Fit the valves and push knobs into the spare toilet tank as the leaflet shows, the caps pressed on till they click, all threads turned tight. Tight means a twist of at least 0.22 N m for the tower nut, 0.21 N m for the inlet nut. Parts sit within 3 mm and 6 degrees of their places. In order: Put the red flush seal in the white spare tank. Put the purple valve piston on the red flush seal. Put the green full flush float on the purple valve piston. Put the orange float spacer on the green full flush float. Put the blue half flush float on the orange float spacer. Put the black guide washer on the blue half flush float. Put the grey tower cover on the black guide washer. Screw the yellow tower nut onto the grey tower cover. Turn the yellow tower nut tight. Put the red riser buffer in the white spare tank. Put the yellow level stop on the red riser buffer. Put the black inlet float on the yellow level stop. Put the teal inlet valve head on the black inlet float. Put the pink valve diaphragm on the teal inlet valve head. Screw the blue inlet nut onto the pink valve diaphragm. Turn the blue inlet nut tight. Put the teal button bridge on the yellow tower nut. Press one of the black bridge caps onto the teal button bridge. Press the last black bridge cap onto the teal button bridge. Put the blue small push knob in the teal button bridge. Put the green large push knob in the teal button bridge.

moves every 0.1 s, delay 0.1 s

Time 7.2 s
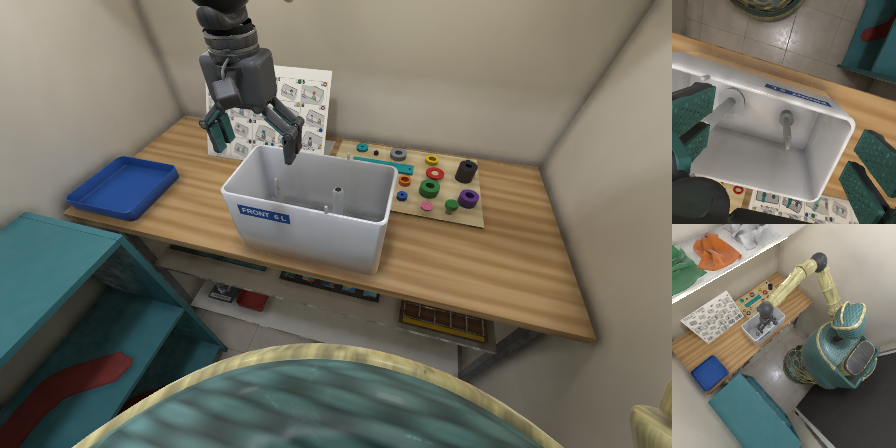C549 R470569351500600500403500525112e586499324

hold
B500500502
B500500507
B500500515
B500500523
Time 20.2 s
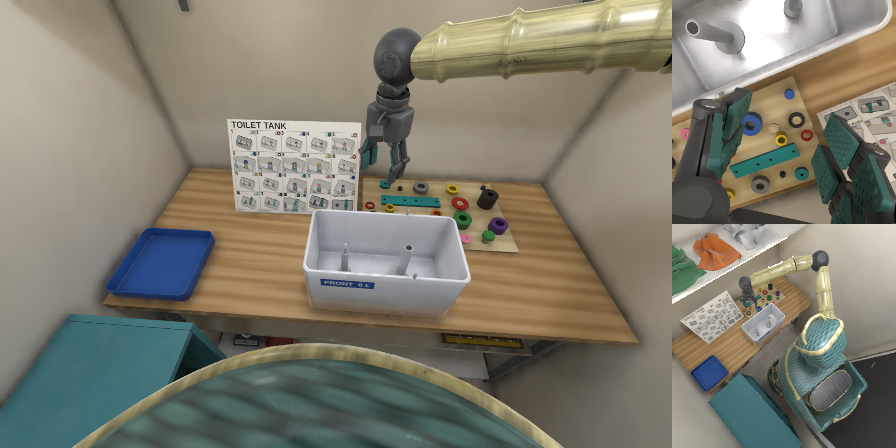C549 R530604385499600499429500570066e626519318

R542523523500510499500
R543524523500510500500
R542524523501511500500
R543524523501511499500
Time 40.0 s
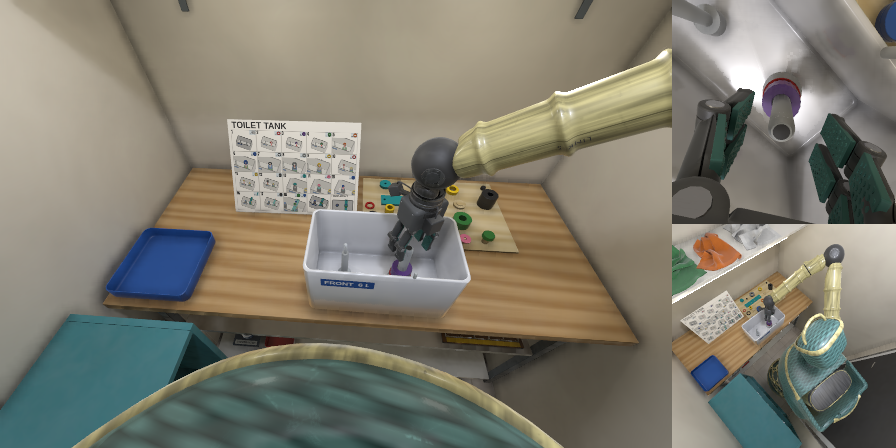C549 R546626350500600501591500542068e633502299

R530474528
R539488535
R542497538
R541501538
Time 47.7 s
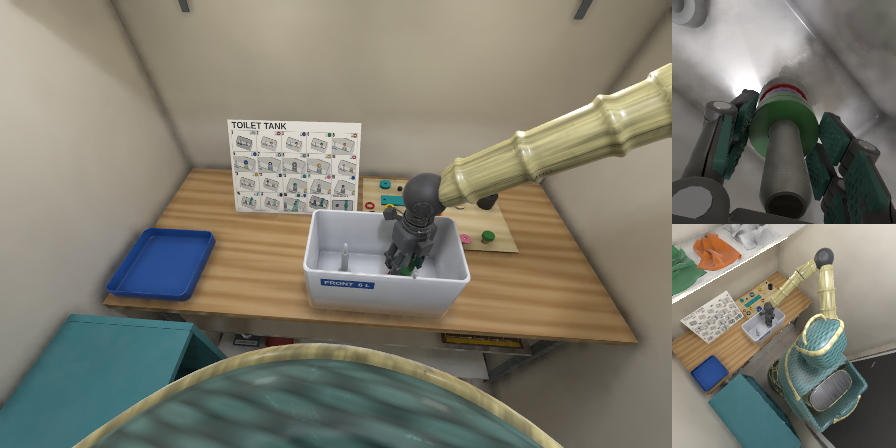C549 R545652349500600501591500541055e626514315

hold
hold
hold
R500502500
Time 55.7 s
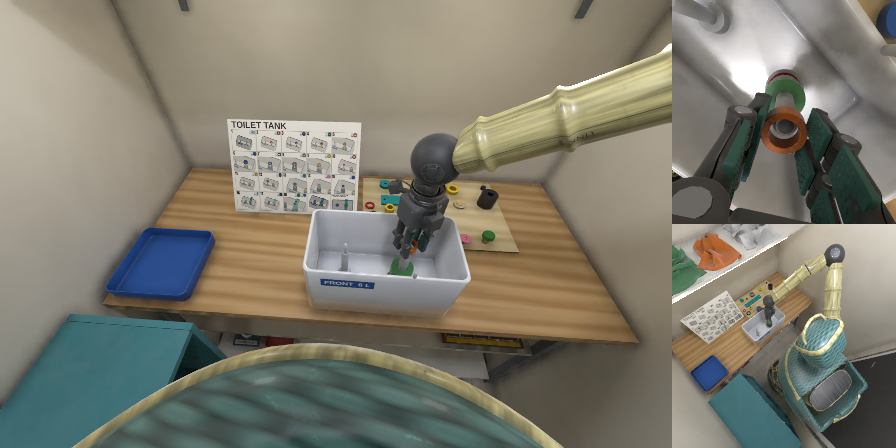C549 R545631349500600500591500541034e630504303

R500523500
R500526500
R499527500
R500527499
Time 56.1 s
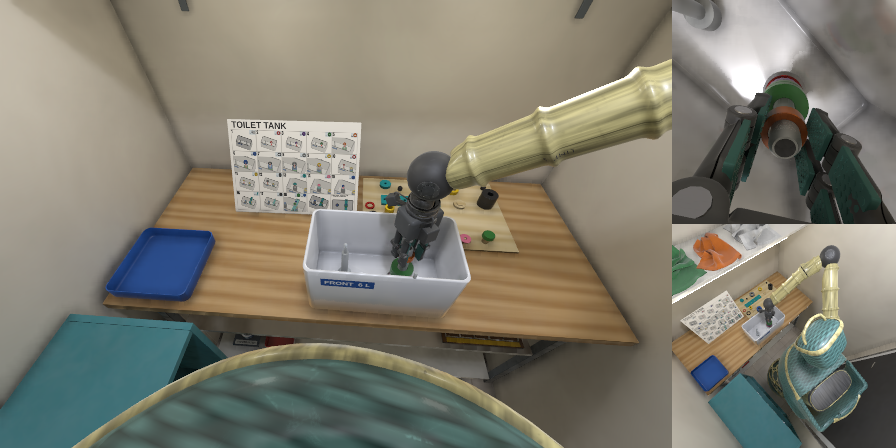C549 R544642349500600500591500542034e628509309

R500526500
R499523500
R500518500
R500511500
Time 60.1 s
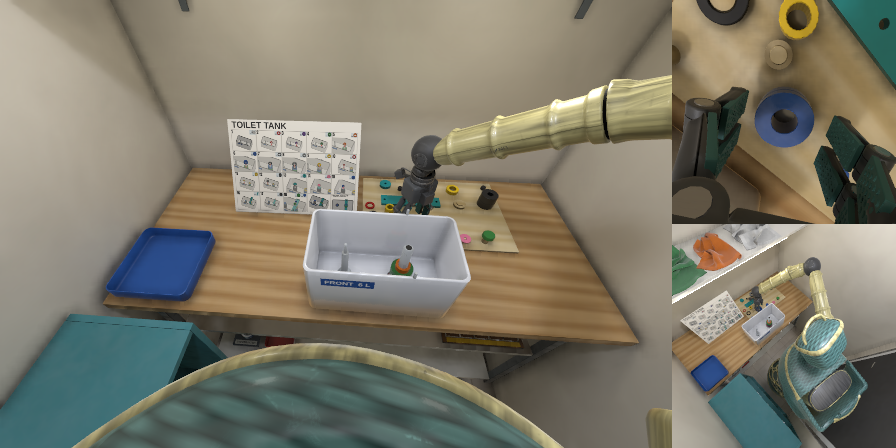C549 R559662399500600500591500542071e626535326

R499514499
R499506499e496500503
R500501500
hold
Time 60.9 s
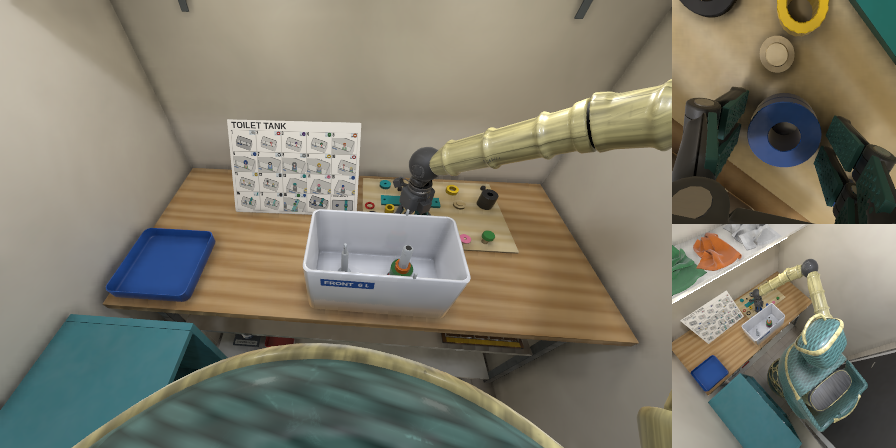C549 R559669399500600500591500541067e624538328

hold
hold
hold
R500494500
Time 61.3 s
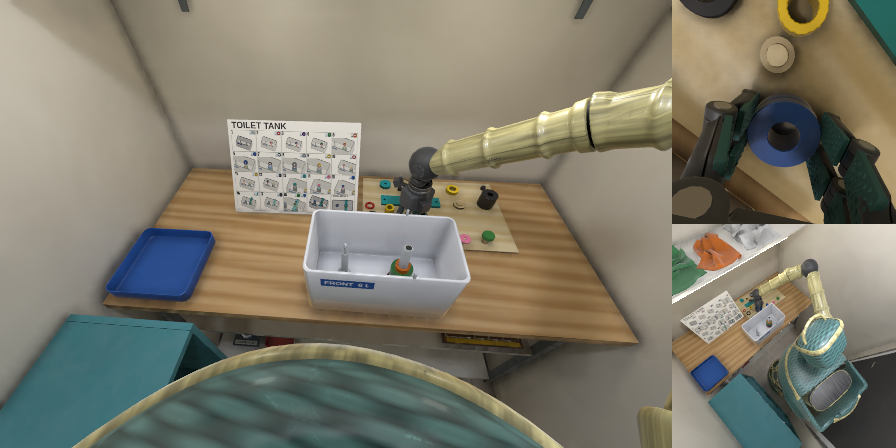C549 R559669399500600500591500541055e624538328

R500484500
R499472499
R499463498
R499455497
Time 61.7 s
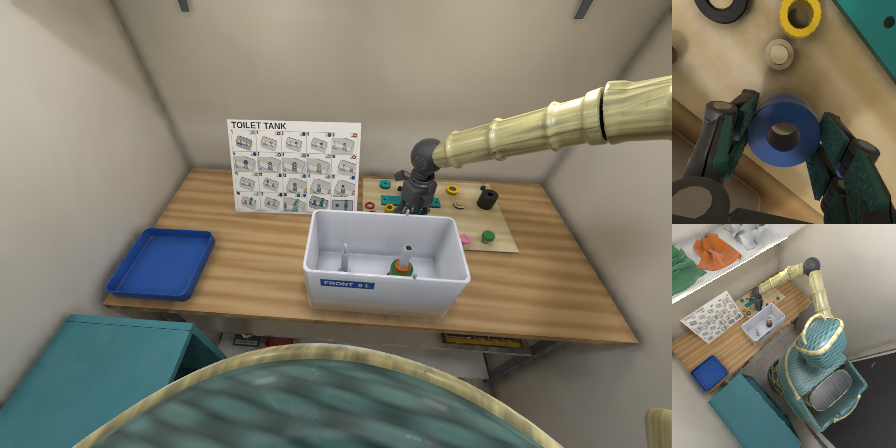C549 R559658398500600501591500541055e626532325

R498452494
R496450490
R496451487
R495453482
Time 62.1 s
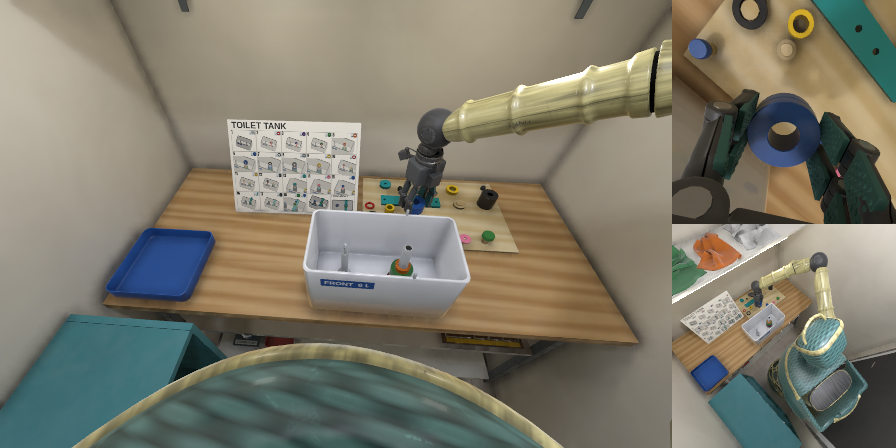C549 R558639395500600501591500542055e628523319

R493455478
R490461471
R488469463
R486479457
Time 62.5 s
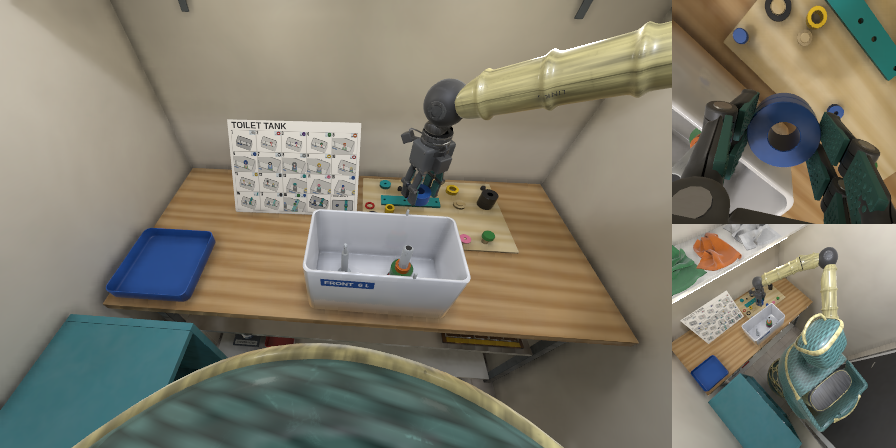C549 R554620382500600501591500542055e632509306

R485488453
R485496451
R485500451
R485505455
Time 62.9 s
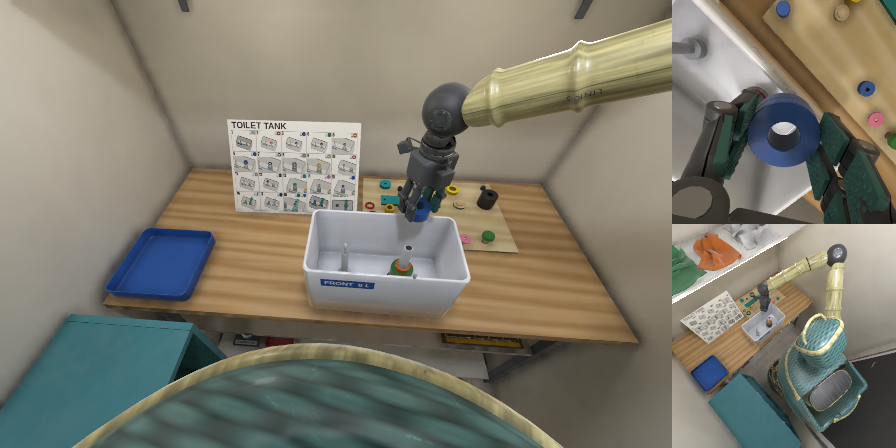C549 R548617361500600501591499542055e633502298

R488512461
R491517473
R495518486
R498514495
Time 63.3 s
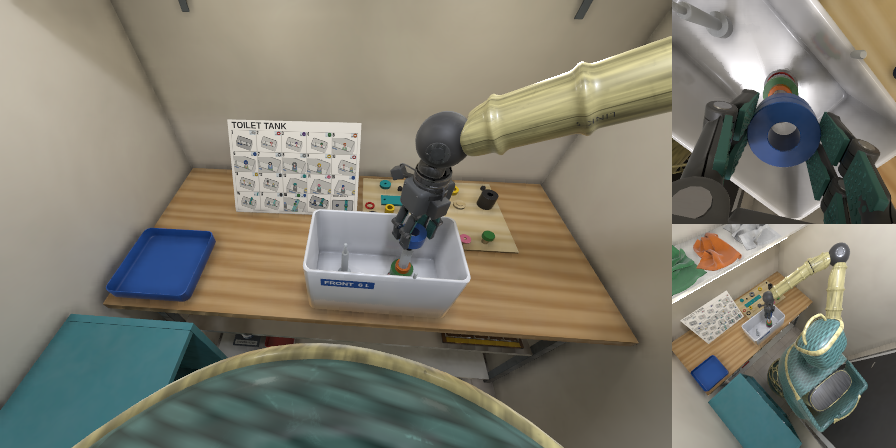C549 R545622350500600501591500542055e632500297

R500507499
hold
hold
R499500500
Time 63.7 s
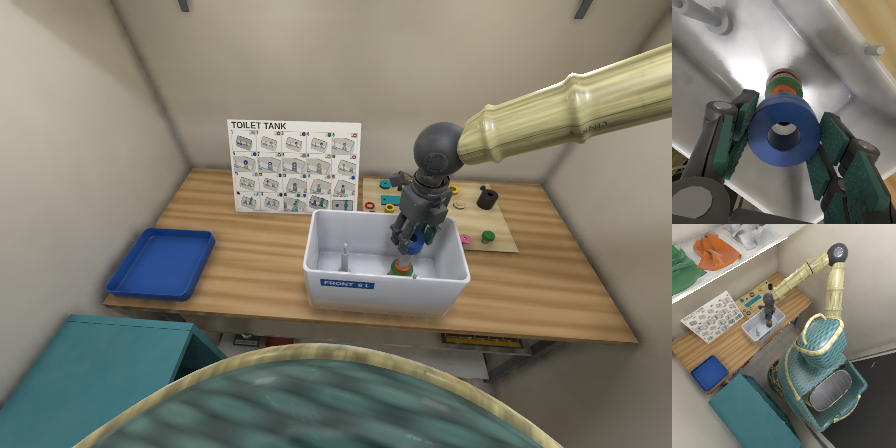C549 R545625349500600500591500542055e632501299

R499503500
R499508500
R500512500
R500514500
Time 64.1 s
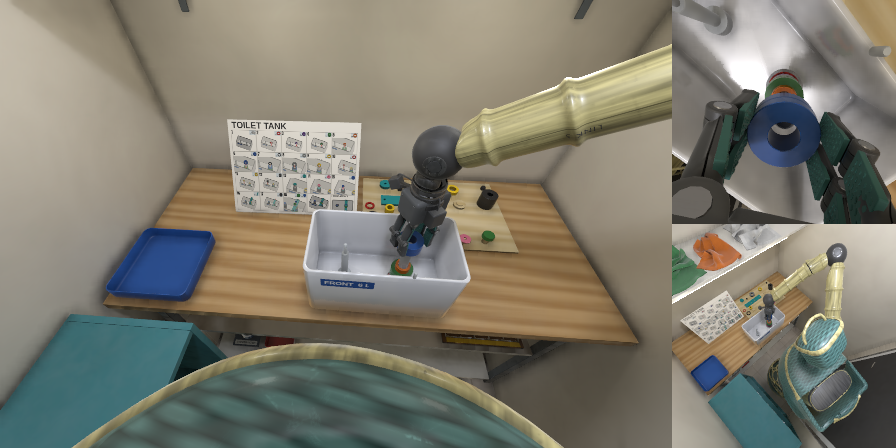C549 R544627349500600500591500542055e631502300

R500516499
R500521499
R499525500
R499527500
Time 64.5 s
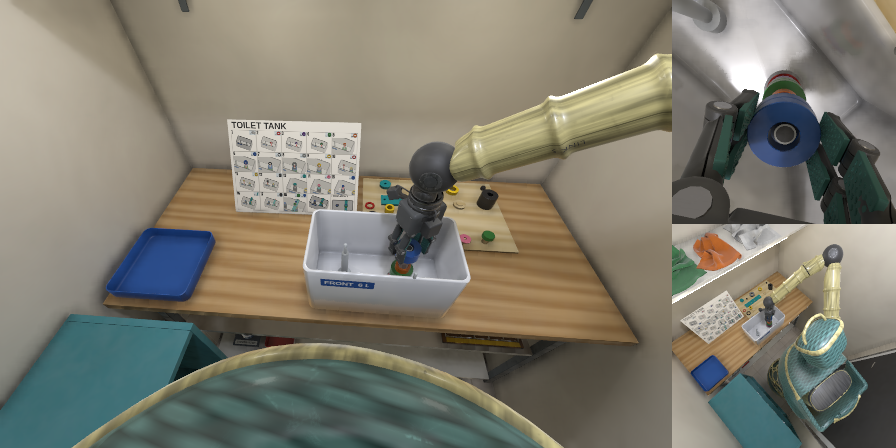C549 R544637349500600500591500542055e629506306

R499525500
R500521499
R500514499
hold
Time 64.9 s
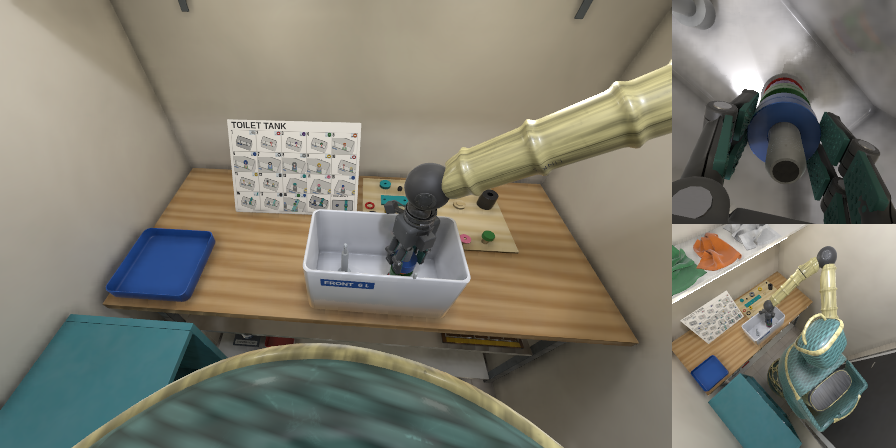C549 R544646349500600500591500542055e627510310

hold
R500501500500500500513
hold
hold
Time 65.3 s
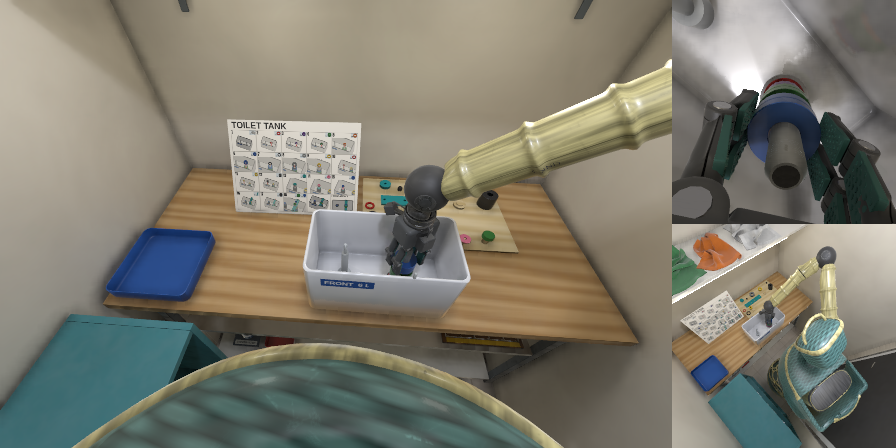C549 R544646349500600500591500542068e627510311

hold
R499497500
R499487500
R500475500
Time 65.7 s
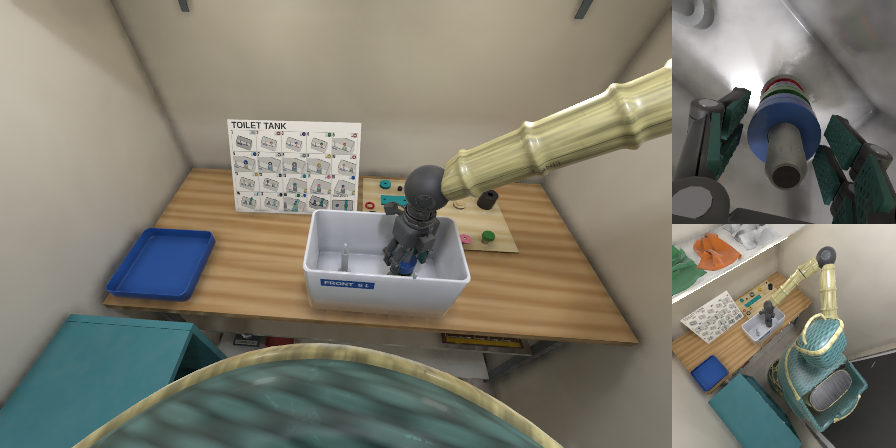C549 R544644349500600500591500542068e628509309

R500463500
R499456501
R497455511500499500500
R495460523500497500489
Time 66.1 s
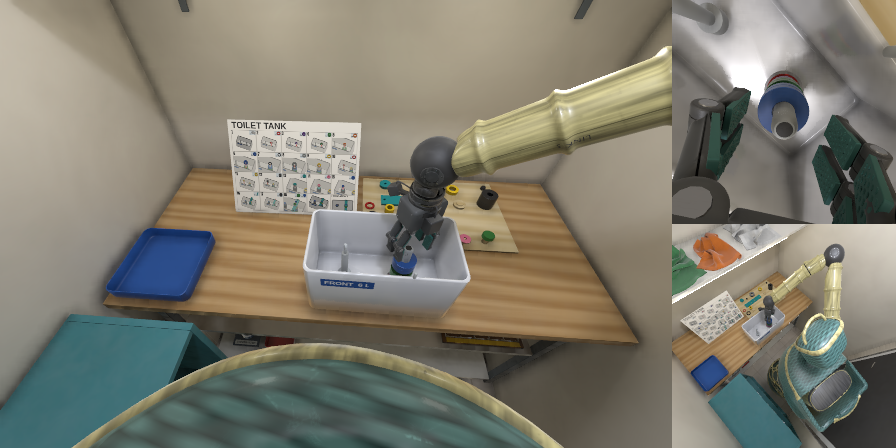C549 R544629350500600501591500542068e630503303

R492475538499496500500
R490489547499496500500
R490499552500497500500
R490502552501497500500
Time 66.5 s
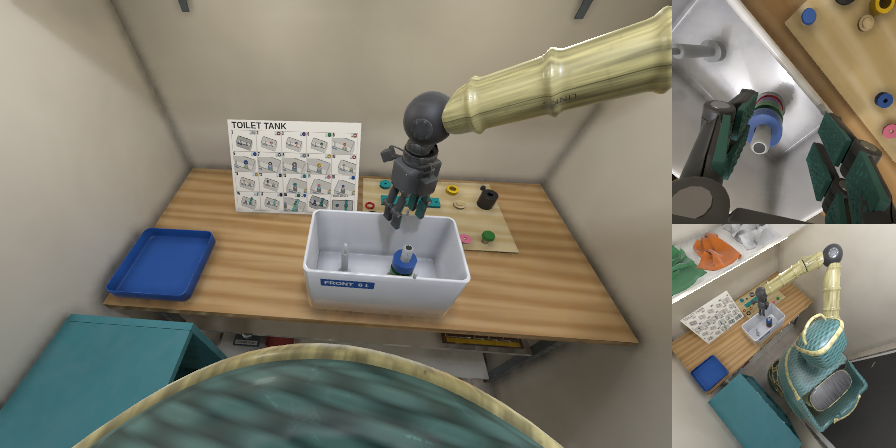C549 R541619366500600500588500547057e628503304

R491508550500496500500
R490514549501496500500
R490523546501496500500
R490529543501496500500
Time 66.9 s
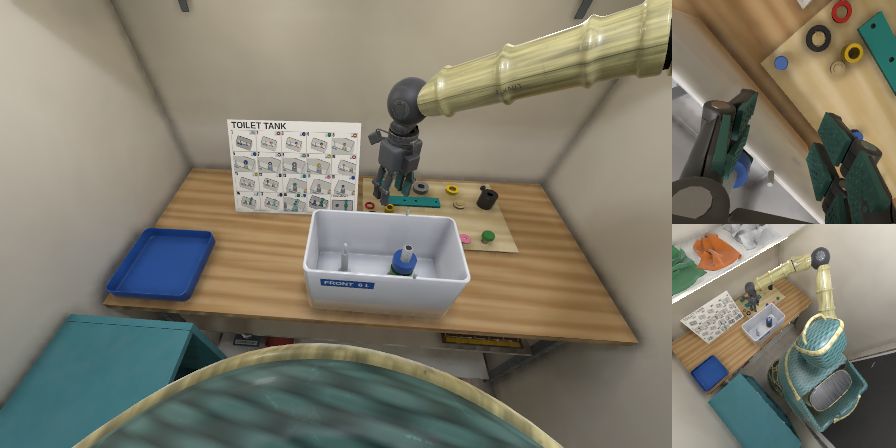C549 R536625390500600499585501552057e618514320

R492535538501496500500
R493540533501496500500
R494544529501496499500
R495545525501496499500
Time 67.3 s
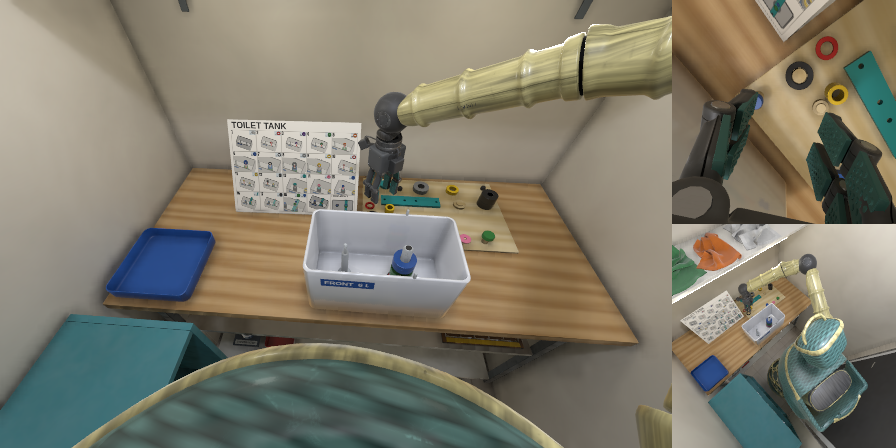C549 R533639403500600499583501556057e612524329

R496544518502497500500e486527518
R498541512
R499533506501499500500
R499524502
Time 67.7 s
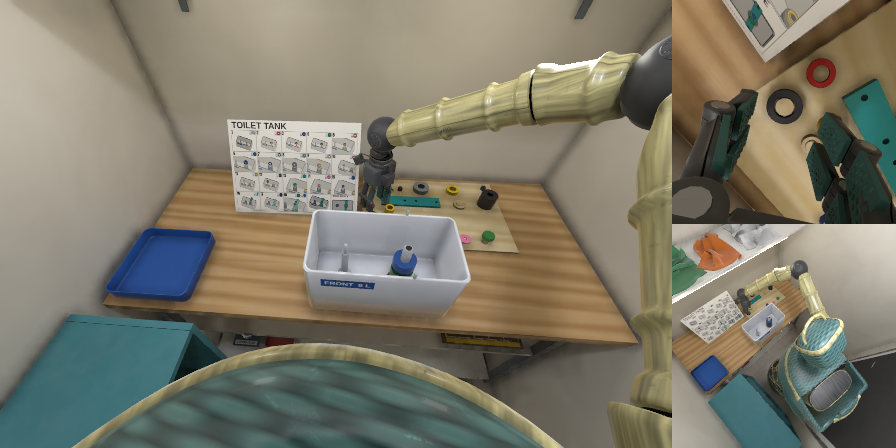C549 R532657410500600500581500559057e606536337

R500513500
hold
hold
hold
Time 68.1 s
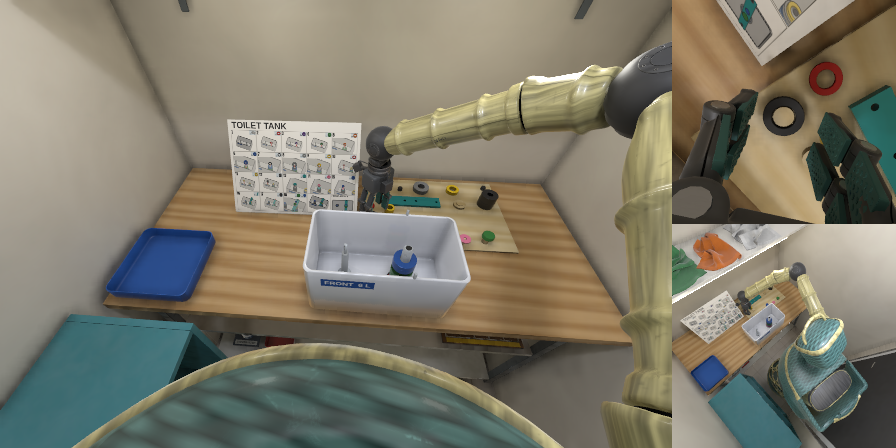C549 R532661410500600500580500560057e605540339

R500508500
R500516499
R500520499
R500518500
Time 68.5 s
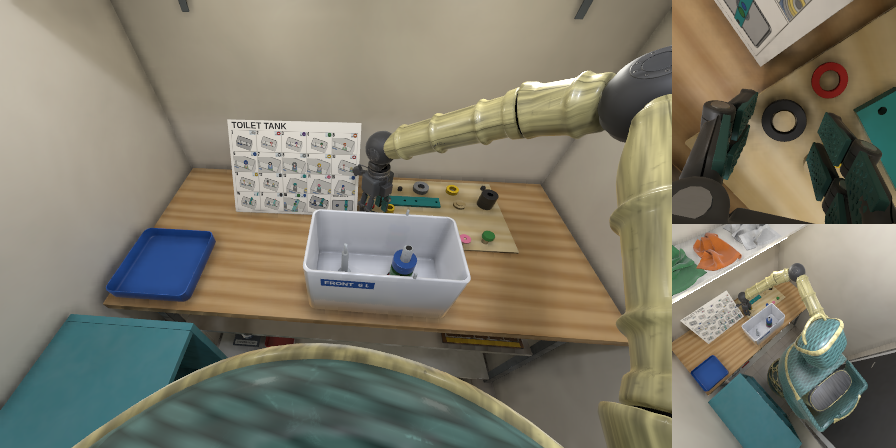C549 R532667410500600500580500560057e604544340

R500512499
R500505499
hold
hold
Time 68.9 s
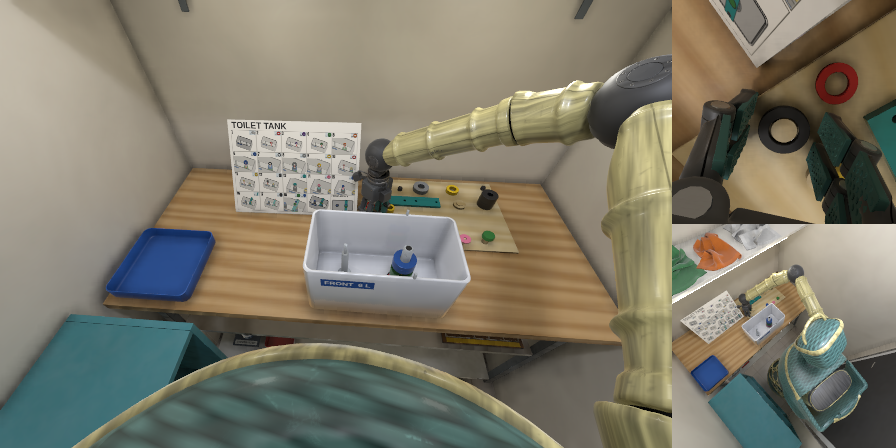C549 R532670410500600500580500560057e604546341

R500500500500500500474
hold
hold
hold
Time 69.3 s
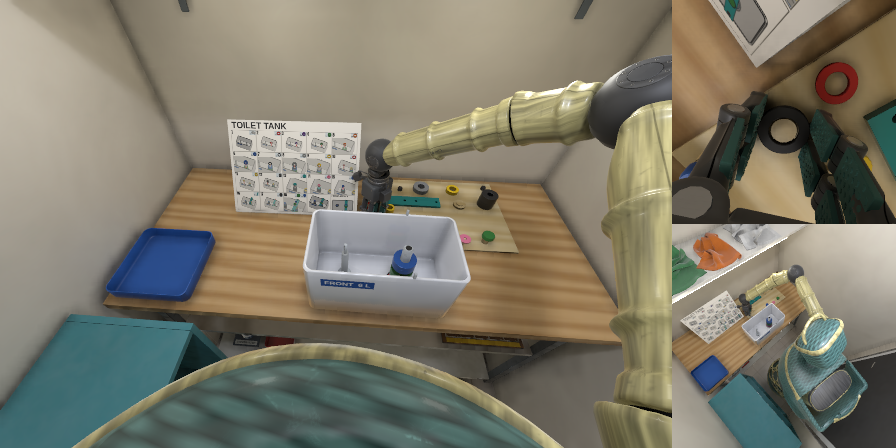C549 R532670410500600500580500560041e604546341

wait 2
R499494500
R499483500
R500470499
R500459498500501500500
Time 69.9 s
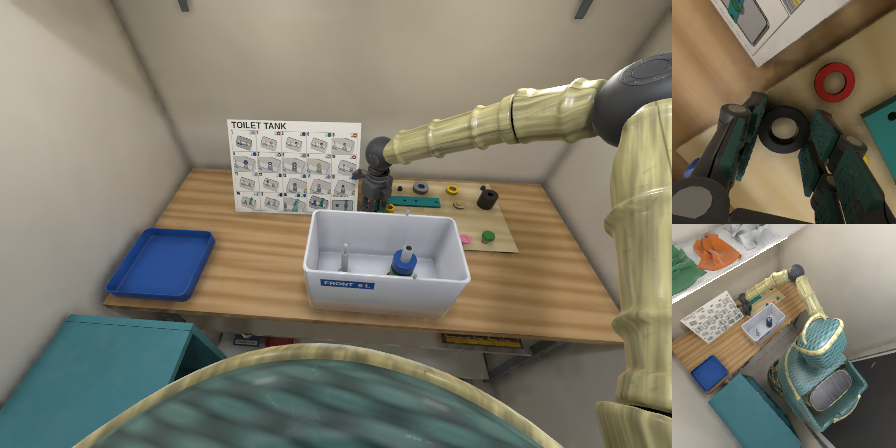C549 R532666410500600500580500560041e605541339

R501453493500502500500
R502450487500503500500
R504450481499504500500e511463479
R505452475499504500500
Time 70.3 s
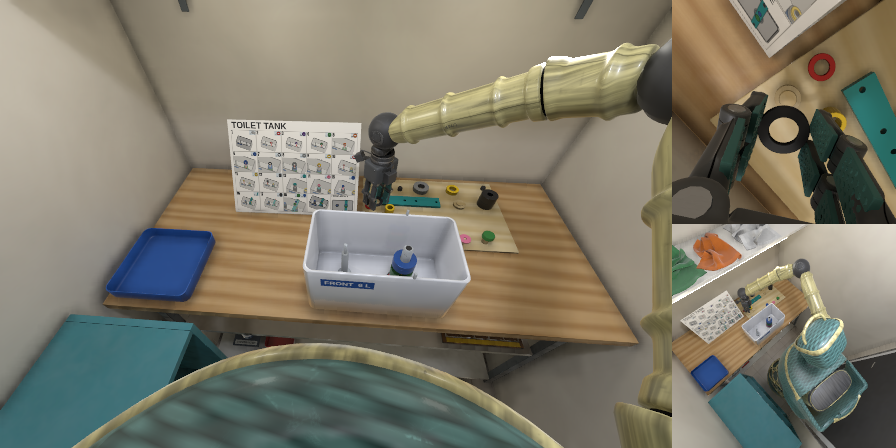C549 R533645406500600501582500557041e610527332

R506456469499504500500
R507460464499504500500
R508466459499505500500
R509473455499504500500
